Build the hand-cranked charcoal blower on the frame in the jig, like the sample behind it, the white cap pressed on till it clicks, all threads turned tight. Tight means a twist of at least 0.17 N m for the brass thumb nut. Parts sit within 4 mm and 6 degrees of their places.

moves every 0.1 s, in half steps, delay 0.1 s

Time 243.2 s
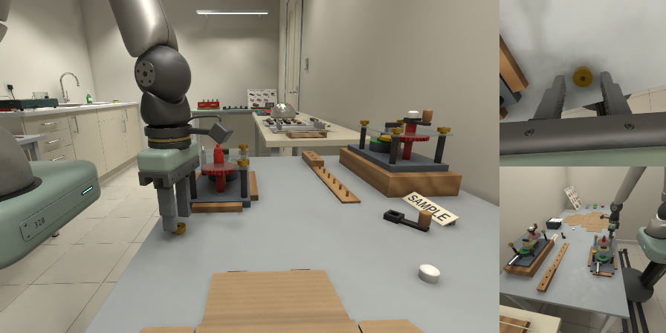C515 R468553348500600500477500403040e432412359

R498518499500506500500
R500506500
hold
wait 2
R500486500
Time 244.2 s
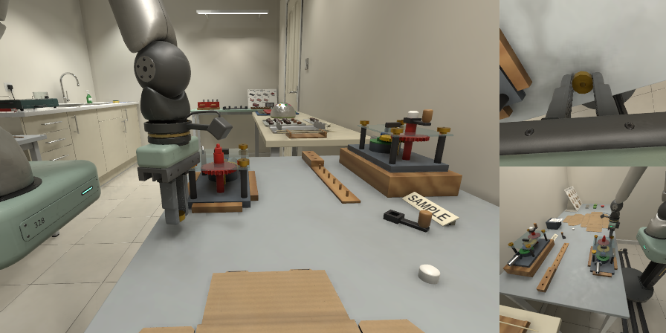C515 R468549349500600500481500402022e427410359

R501414551500416500500
R502424558499406502500
R500438562499402502500
R501460564500398500500
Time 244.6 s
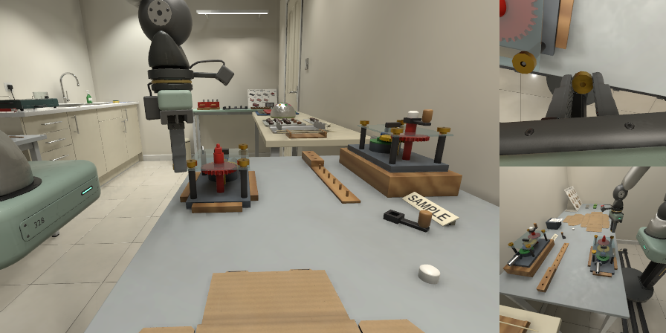C515 R468530360500600500541500409022e409403354

R501476564502398501500
R500490566502398501500
R500496566500398500500
R501498564500398500500
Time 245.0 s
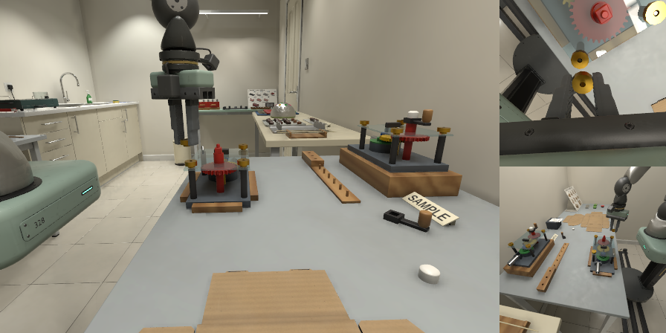C515 R468524375500600500594500465022e406403354

R499500564502398501500
R499502564502398501500
R501502564500396500500e513506526
R501502564501396498500e514506528
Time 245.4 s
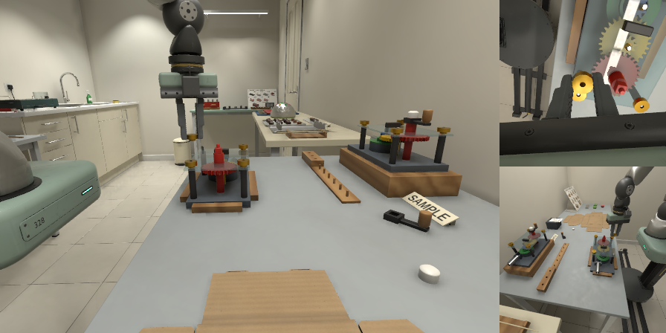C515 R468524389500600500591501542022e409404358

R501500564503398499500e517506523
R501500564502396501500e520510522
R501504564500398500500
R498514561500402500500
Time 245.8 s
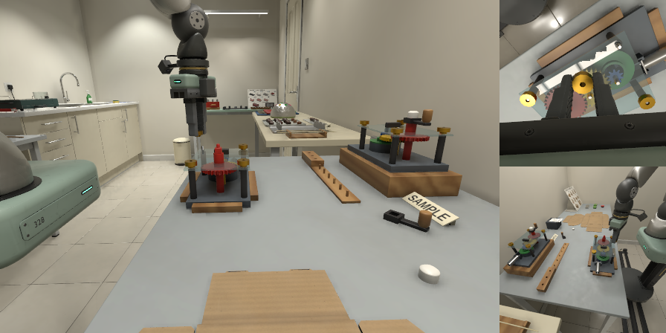C515 R468524403500600500533500594022e413406364

R500524553500412500500
R500530537502440501500
R500528521502468501500
R501518507501488498500
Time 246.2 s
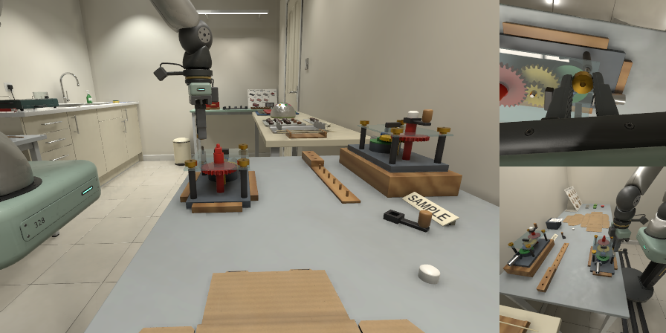C515 R468529415500600499471500596022e419409369

hold
R498500499500500500500
hold
hold
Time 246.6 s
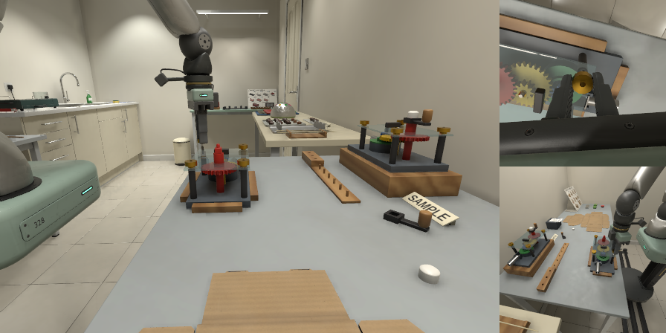C515 R468531416500600500465500594022e421410370

R501506498
R501510498
R500512500
R500512500
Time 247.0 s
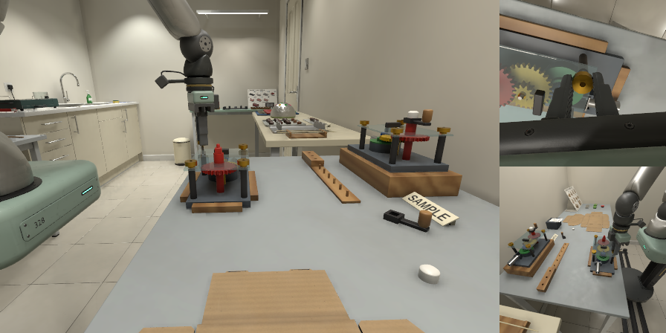C515 R468532416500600500465500594022e422410371

R500512500
R500510500
R500506500
hold
hold
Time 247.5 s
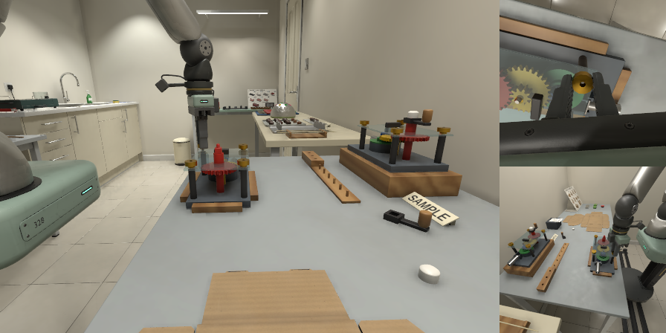C515 R468534416500600500465500594022e423411372

R500506500500548500504
R500506500500596500500
R500506500500612500500
R500506500500614500500e482502524
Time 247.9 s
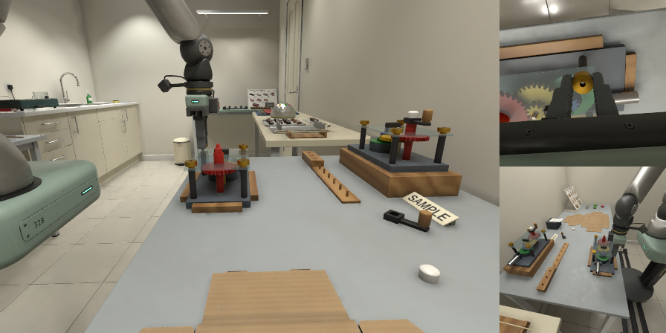C515 R468534416500600500511500599022e422411373

R500506500500614500500
R500506500500614500500
R500506500500614500500
R500504500500614500500
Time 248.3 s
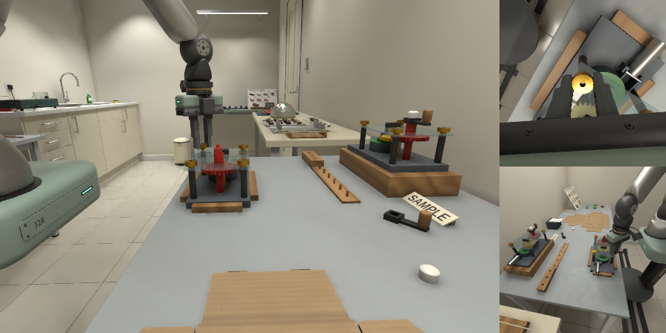C515 R468534416500600500583500556022e418411377

R500504500500614500500e483506527
R500504500499616502500
R502504501499614502500
R502504501500614500500
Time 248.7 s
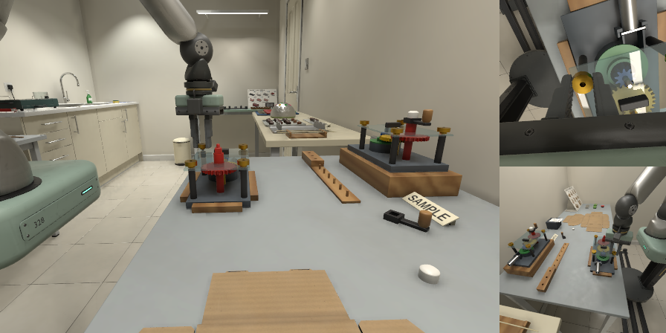C515 R468534416500600500596500473022e414411382

R502504501498616499500
R502504501500616500500e478510531
R502504501500614500500
R502504501498614499500
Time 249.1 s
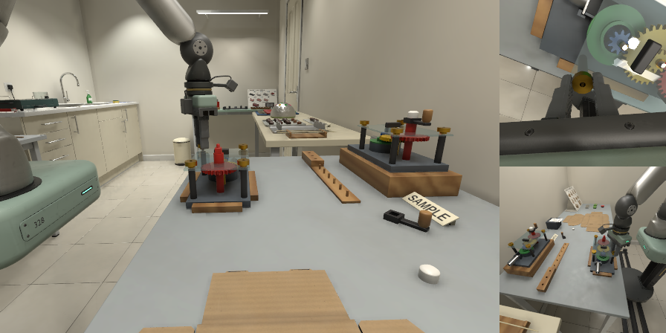C515 R468534416500600500542500409022e410413387

R503504499500614500500
R503504499500614500500e476514535
R503504499498614499500
R503504499498616499500
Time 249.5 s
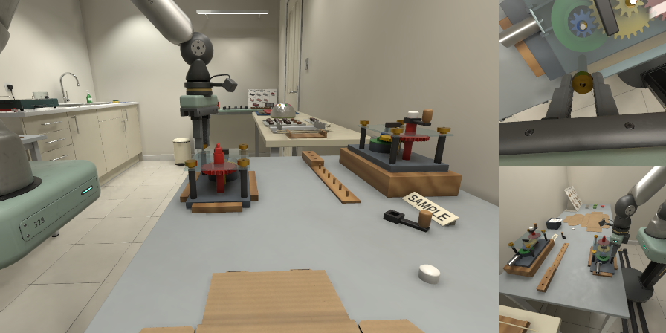C515 R468534416499600500458500409022e405415393

R503504499498616499500
R503504499498614499500e469526542
R501504498498614499500
R501504498498614499500
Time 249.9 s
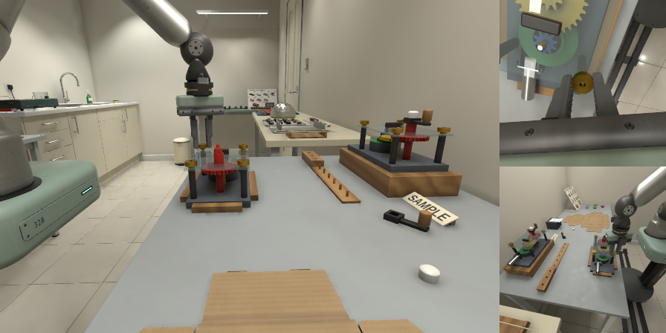C515 R468534416499600500404500474022e399419401

R501504498498614499500e469536547
R501504498498608499500
R501504498500568500500
hold
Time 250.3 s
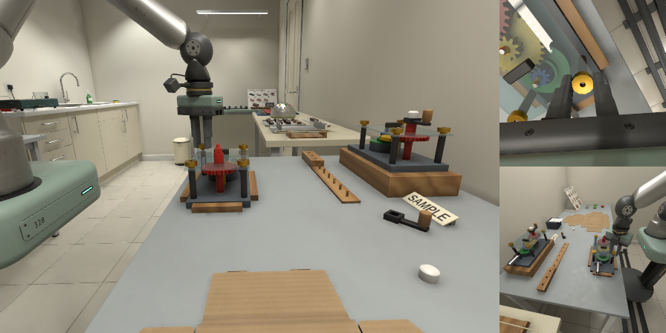C515 R468534416500600500414500550022e393426409

hold
hold
R501504498498452499511
R501504498498402499500e524474470
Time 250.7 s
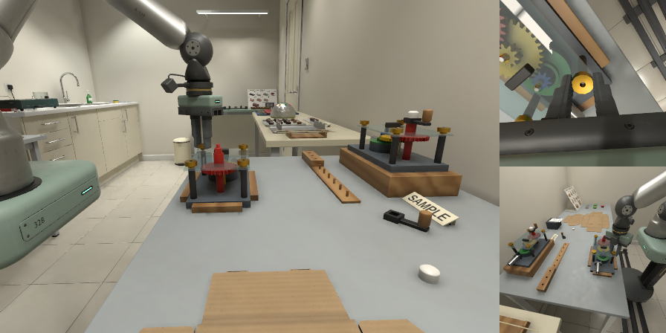C515 R468534416500600500413500549023e392427410

R500502500500384500500
R499498502500382500500
R500498500500384500500
R500500500500384500500e528480466
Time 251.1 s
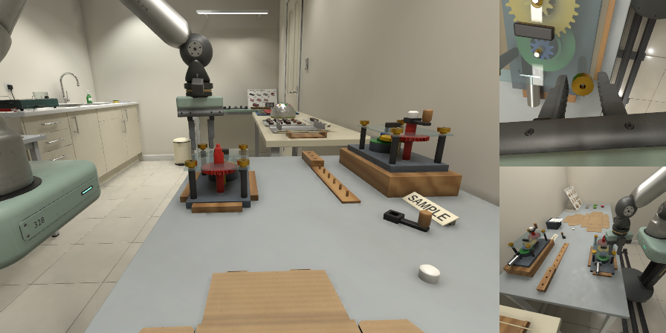C515 R468535416500600500407500464033e398420402

R500500500499384502500
R500500500499384502500
R502500501502384501500
R500500500502384501500e522488469
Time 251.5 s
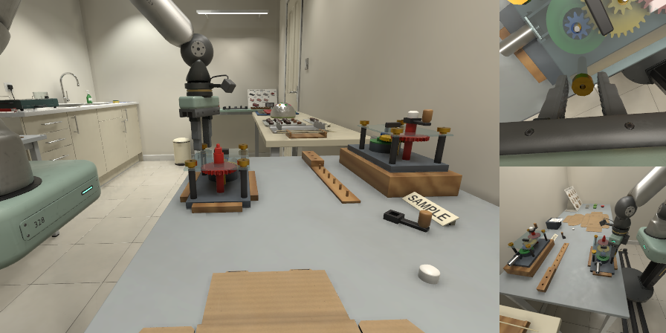C515 R468535416500600500469500405033e405416394

R500498500500384500500
R498500499500384500500
R500500500500382500500
R500500500500384500500
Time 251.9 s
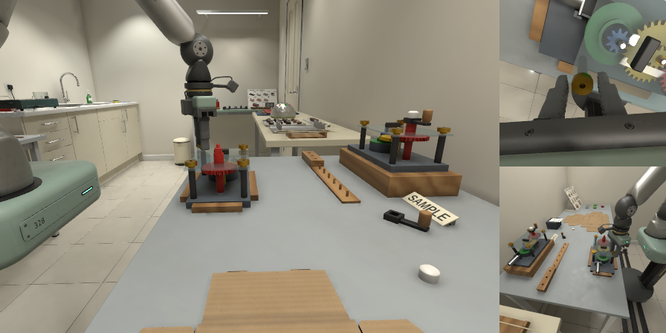C515 R468535416500600500555500417033e410413387

R500500500500384500500e517494482
R500500500500384500500
R499500502500384500500
R500500500500384500500
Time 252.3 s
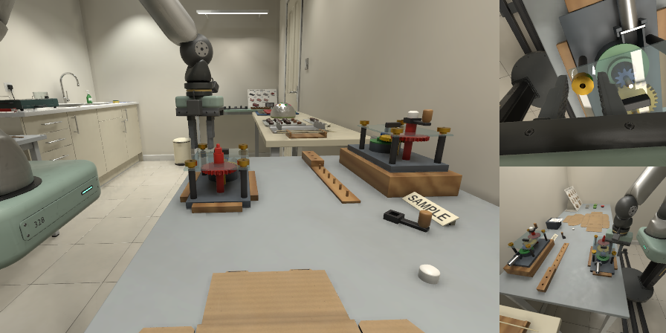C515 R468535416500600500600500491033e414412382

R501500498500384500500
R500500500500384500500e514498483
R500500500500384500500
R500500500500382500500
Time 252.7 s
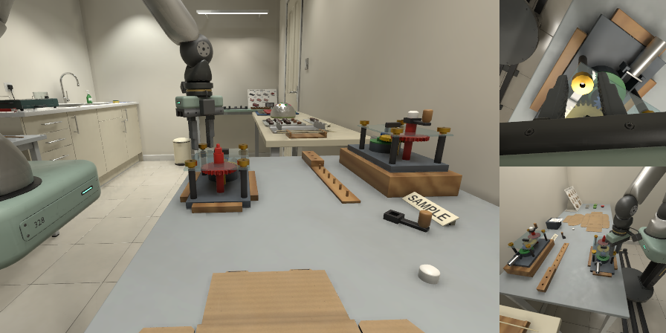C515 R468535416500600500569500572033e418411377

R501500498499384502500
R500500500499400502483
R500500500502482501500e499500502
R500502500500572500500
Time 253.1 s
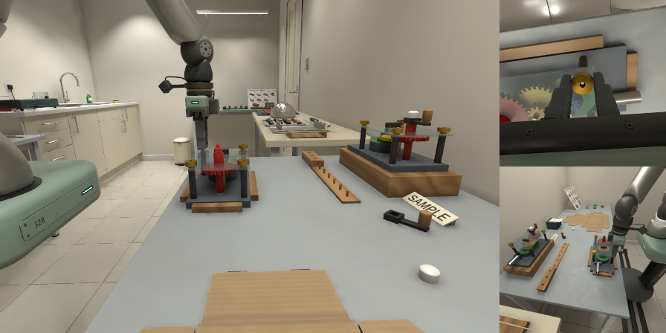C515 R468535416500600499502501600024e422411373

R500502500500612500500
R500502500500618500500
R500502500500618500490
R500502500500618500500
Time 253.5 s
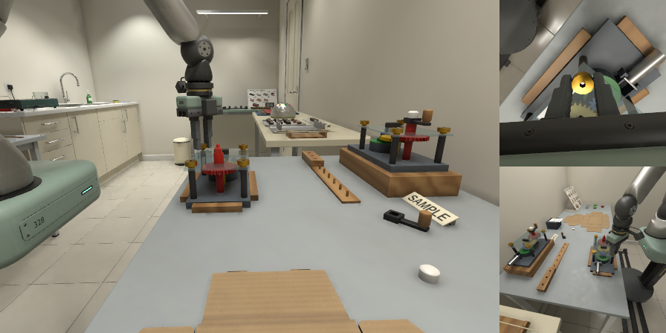C515 R468535416499600500574500567024e419411377

R502502501498618499500e479504525
R502502501498618499500
R502502501500618500500
R502502501500618500500
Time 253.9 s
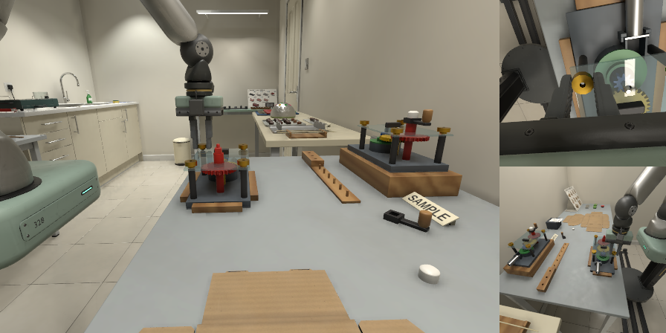C515 R468535416499600500599500484024e415412381

R502502501498618499500e477508528
R502502501498616499500
R502502501500616500500
R503502502501618498500e475510532
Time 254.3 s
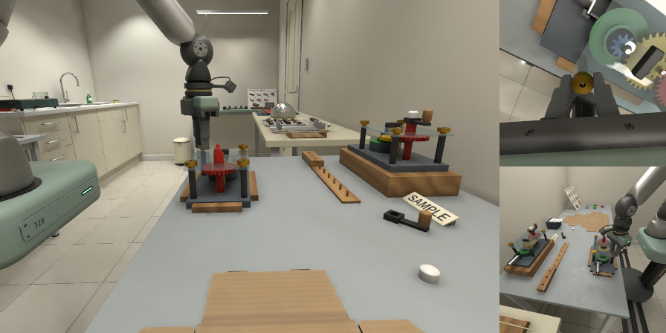C515 R468535416499600500549500413024e411413386

R503502502498618499500
R503502499498618499500
R503502499498616499500
R503502499498616499500e471518539
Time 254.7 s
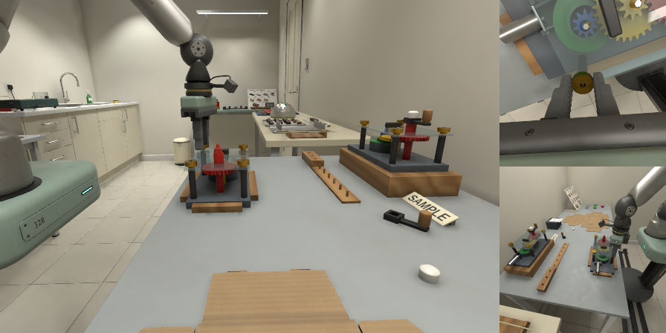C515 R468535416499600500463500407024e406415393

R503502499498618499500
R503502499498618499500
R503502499498618499500e468530544
R503502499498618499500
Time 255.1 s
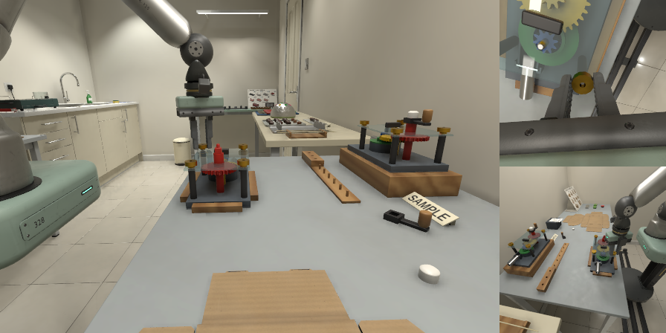C515 R468535416499600500404500471024e400419400

R501502498498616499500
R501502498498608499500e470536545
R501502498500568500500
R501502498500524500500
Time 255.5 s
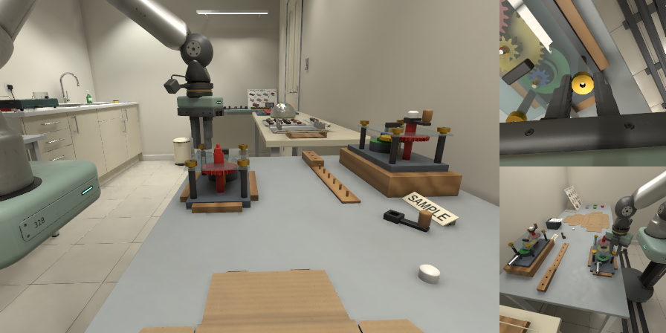C515 R468535416500600500414500550024e393426410

hold
hold
R501502498500450500510
R501502498500400500509
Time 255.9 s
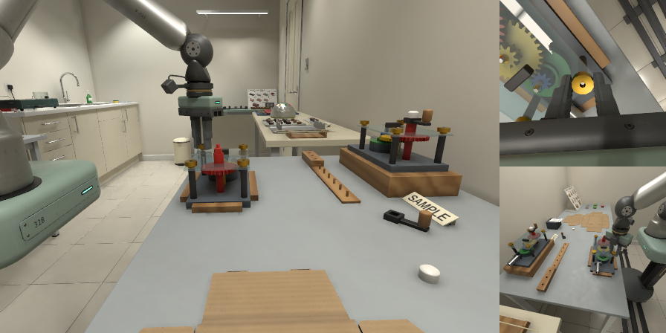C515 R468535416500600500413500550026e392427411

R500500500500384500500e526470462
R499498502500382500500
R500500500500382500500
R501500498500384500500
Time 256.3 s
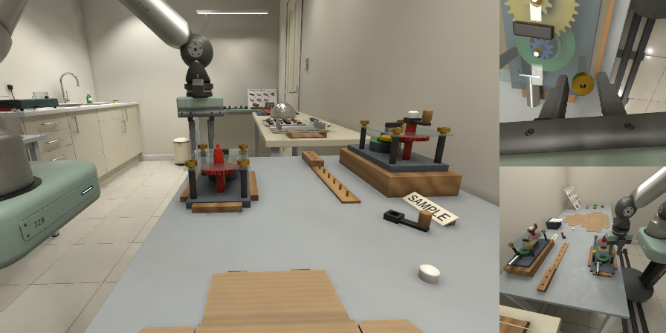C515 R468535416500600500407500465033e398421403

R500500500500384500500
R500498500500384500500e525484468
R500498500500384500500
R499500502500384500500
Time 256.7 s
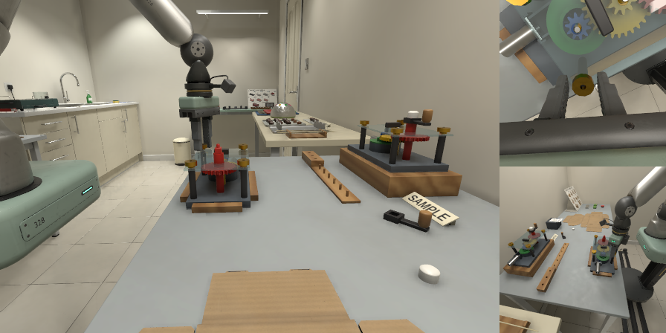C515 R468535416500600500469500405033e405416394

R500500500502382501500
R500500500499382502500e521492475
R500500500500384500500
R500502500500384500500
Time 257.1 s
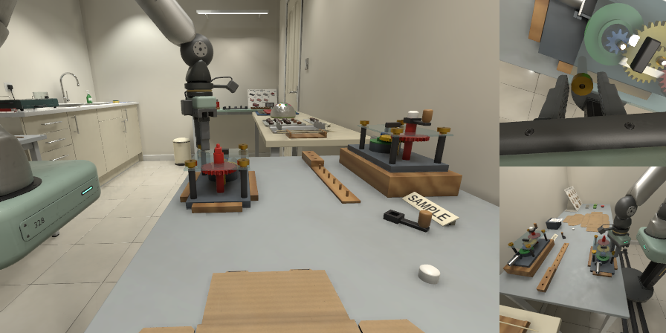C515 R468535416500600500556500417033e410413387

R501500498500384500500
R500500500500384500500e517496482
R500500500500384500500
R500500500500384500500
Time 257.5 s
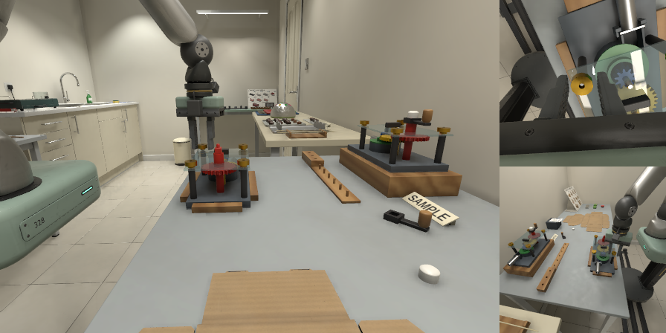C515 R468535416500600500600500491033e414412382

R500500500500384500500
R500500500500384500500
R500500500500382500500e513498485
R500500500500384500500
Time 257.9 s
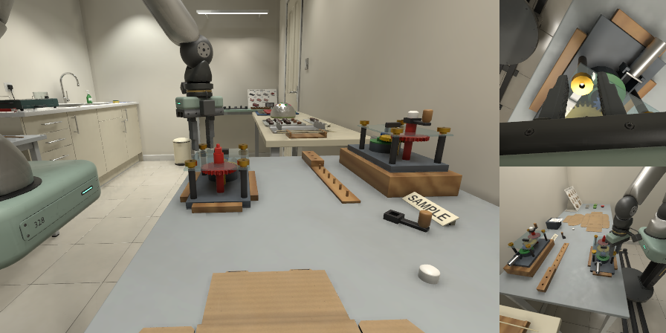C515 R468535416500600500569500572033e419411377

R500500500500384500500
R501500498499400502484
R500500500500482500500
R499500502500572500500
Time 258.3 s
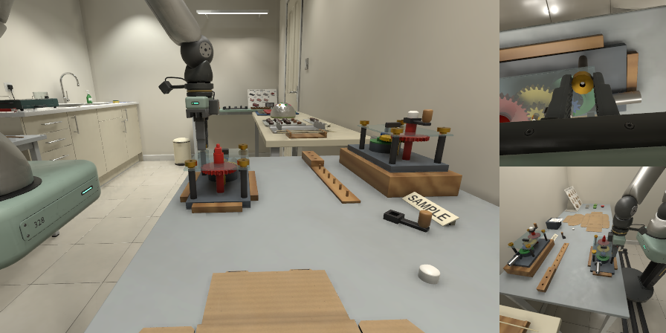C515 R468535416500600500502500600023e422411374

R497500501500610500500e481502521
R499500502500618500493
R499500502500618500504
R499500502500618500500
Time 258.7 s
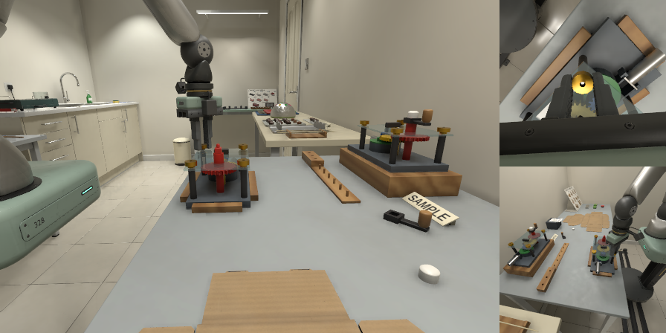C515 R468535415500600500574500568022e419411377

R501500503500618500500e480504523
R500500504500620500500
R501500503500620500500
R503500504500618500500
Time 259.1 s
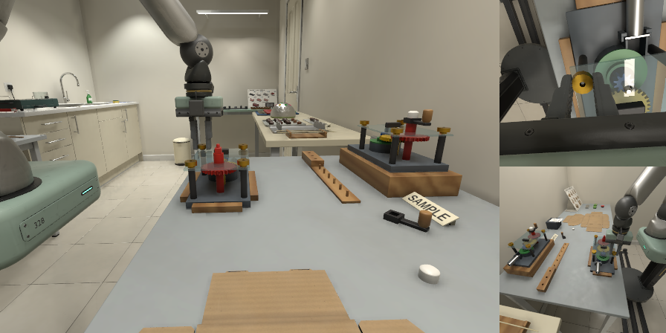C515 R468535415500600500599500484022e415412381

R503500504500618500500e479506529
R503500502500618500500
R503500502498618499500
R503500502498620499500
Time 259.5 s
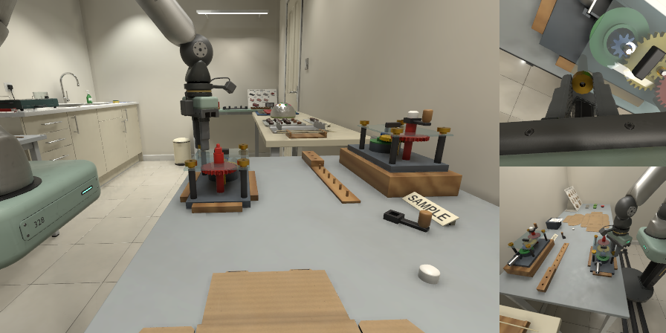C515 R468535416499600500550500413022e411413386

R504500500499620497500e475512532
R504500500499618497500
R505500498499618497500
R504502497498618499500e470520538
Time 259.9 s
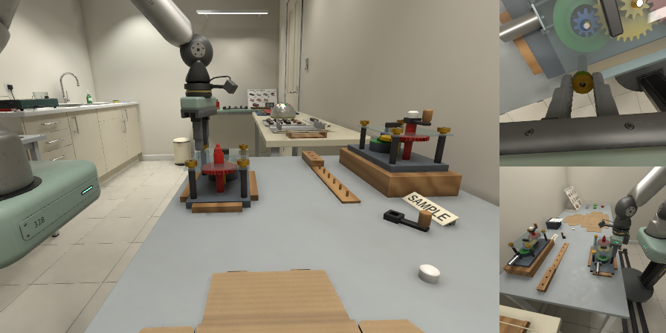C515 R468535416499600500463500407022e406415393

R504502497498618499500
R504502497498620499500
R502502497498620499500e467528546
R502502497498618499500
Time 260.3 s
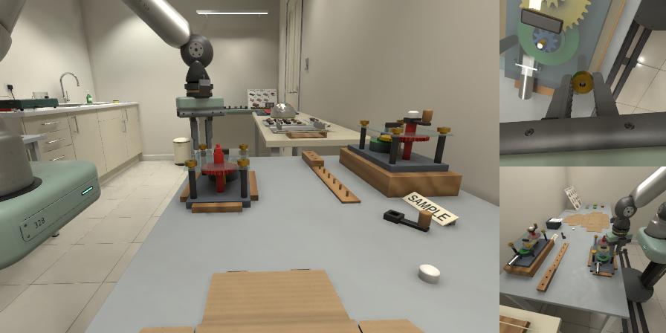C515 R468535416499600501404500471022e400419400

R502502497498618499500
R500502496497610501500e469538547
R500500496497568501500
R499500497498526499500
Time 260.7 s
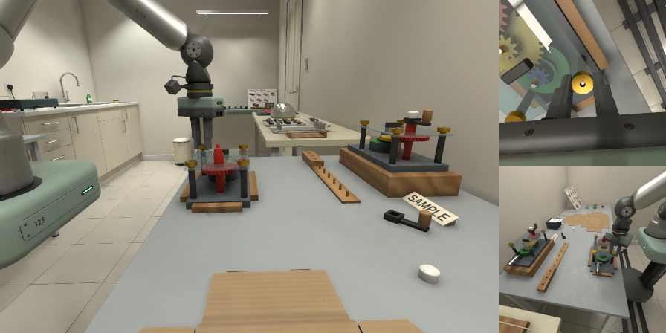C515 R468535416500600500413500550022e393426410

hold
hold
R499500497500450500511
R499500497500400500500
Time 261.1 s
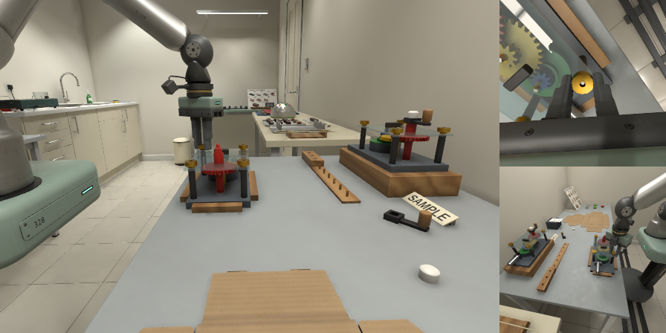C515 R468535416500600500413500550022e392427411

R501500498500384500500
R500500500500384500500e528474463
R500500500500384500500
R500500500500384500500
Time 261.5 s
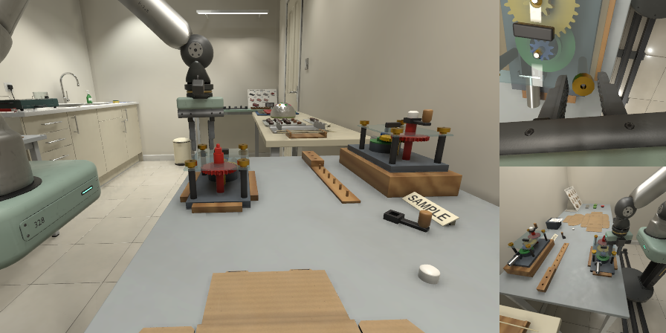C515 R468536416500600500406500465033e399421403

R502498501500382500500
R500498500500382500500
R500500500500384500500e524486470
R500500500500384500500
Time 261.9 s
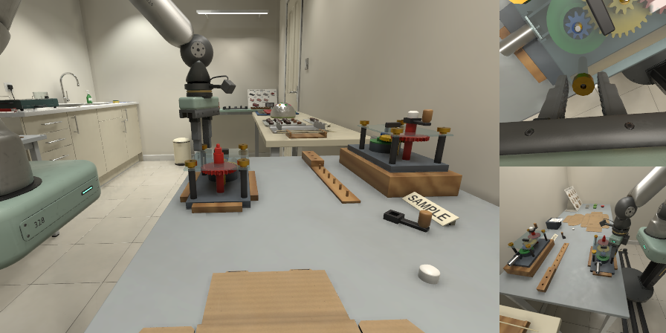C515 R468535416500600500470500405033e405416394

R500500500500384500500
R501500498500384500500
R500500500500384500500e520494477
R500500500499384502500
